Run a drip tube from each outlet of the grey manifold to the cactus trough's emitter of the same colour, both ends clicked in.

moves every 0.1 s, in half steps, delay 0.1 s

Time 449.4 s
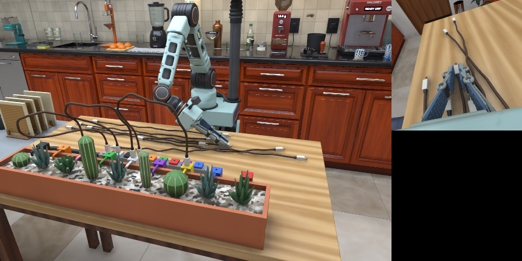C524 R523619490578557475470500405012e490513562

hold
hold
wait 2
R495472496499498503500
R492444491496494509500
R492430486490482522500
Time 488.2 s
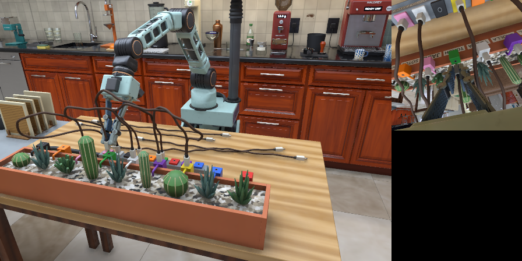C524 R438588438483580443596500471012e486518557

R500510500
R500508500
hold
hold
R500516500503500501500
R500530500506500499500
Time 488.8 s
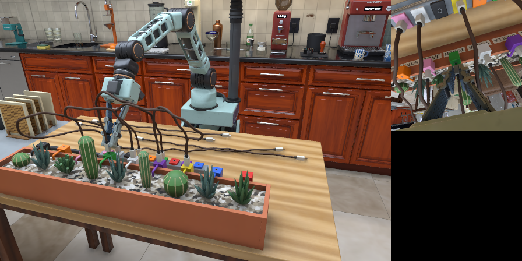C524 R437590438482579442596500470012e486517558

R500546500508500498500
R500560500510500497500
R500566500511500496500
R500566500513500494500
R500568500
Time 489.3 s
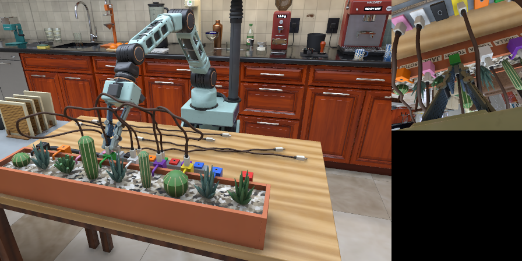C524 R438592438482579442596500470012e485519556

R500564500
R500544500510500497500
R500522500505500497500
R501506502502500499500
R501494502500500500500
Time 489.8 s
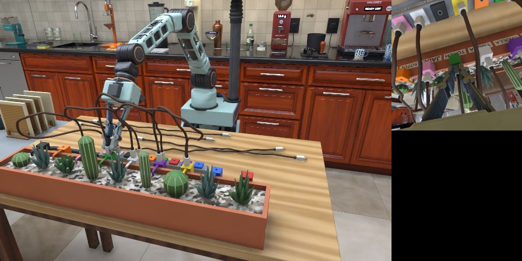C524 R438592438482579442596500470012e486518557

R500492500
hold
hold
R501492502498500501511
hold
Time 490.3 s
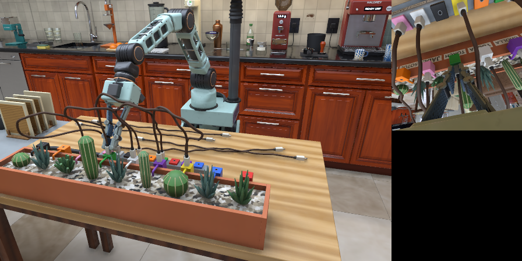C524 R438592438482580442596500470012e486518557

hold
hold
hold
hold
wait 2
R505478516
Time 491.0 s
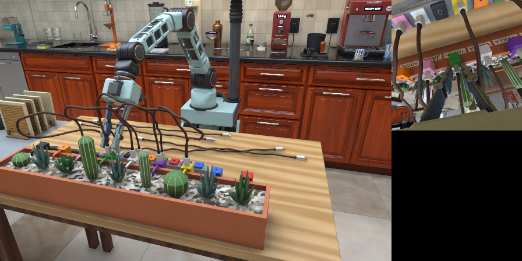C524 R438591438482579442596500470023e486517558

R512452535
R517430555
R520422565
R525418576
R529422587
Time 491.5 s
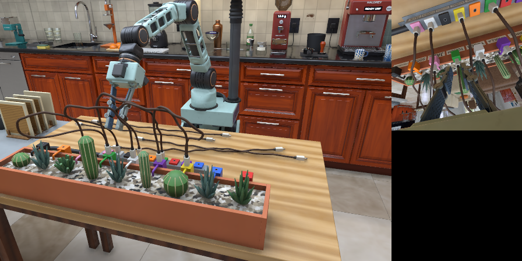C524 R441575451481579441596501470023e493507574

R533432597
R534444603503498498500
R531460598514492501500
R526476582529486506500
R520488560540480508500
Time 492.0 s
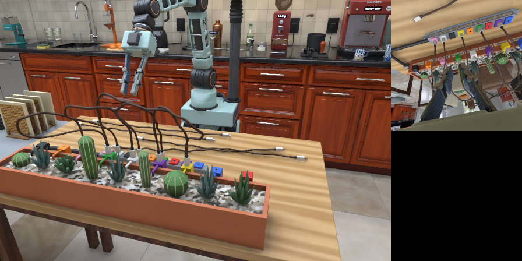C524 R449560477483582446597504474023e502500594

R514494543543476509500
R509504534545474508500
R510508532545472508500
R510514532546472510500
R510520532546470510500
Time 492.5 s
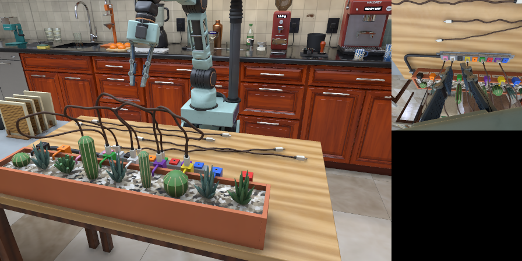C524 R453559488484595473599517498023e499502587

R507528526543470509500
R506534522540470508500
R505538520538468510500
R504542519538466510500
R502546515539466511500
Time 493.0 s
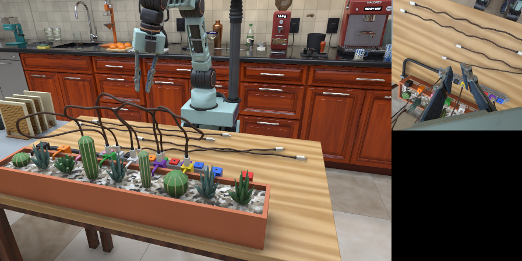C524 R455568496475597508590520538023e497506573

R502548511536466513500
R501552509533464513500
R498554508532464514500
R498556508529464517500
R500556507527462518500
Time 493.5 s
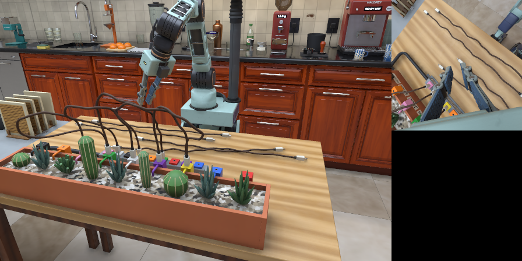C524 R455580498459587526572513568023e498509566

R499558510526460519500
R496560509525462522500
R496562512524462525500
R495562510522464524500
R490562511518472522500
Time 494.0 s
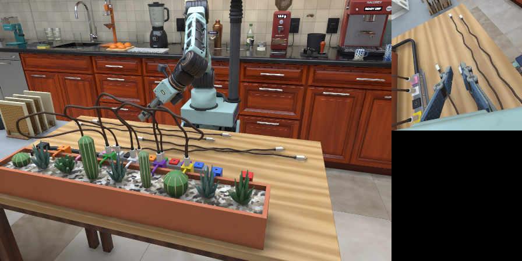C524 R454599501430567525537504593023e504512562

R486564508514480515500
R485552507507490508500
R487538506
R492520502
hold
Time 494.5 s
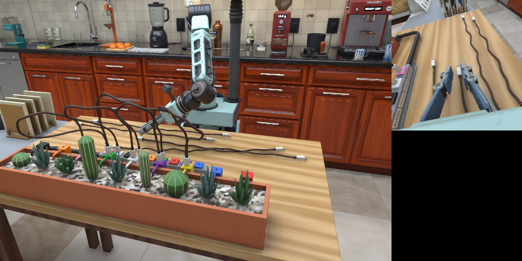C524 R451612503421557521525499597023e505515556

hold
hold
R493514504500500504500
R486528508502502508500
R490532506502502508500
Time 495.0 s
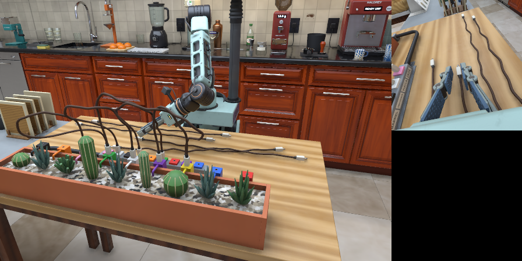C524 R450614504420557521525500597023e505516555

R497524502501502506500
R500512500
R499504498
hold
hold
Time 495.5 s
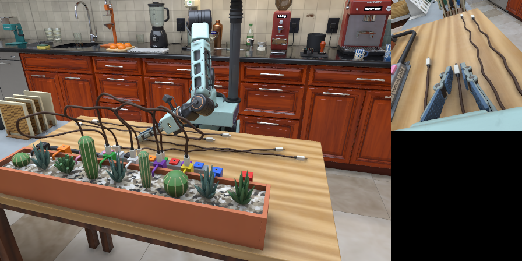C524 R448619504418553523527500596023e505519550

R500500500500500500477
hold
hold
hold
hold
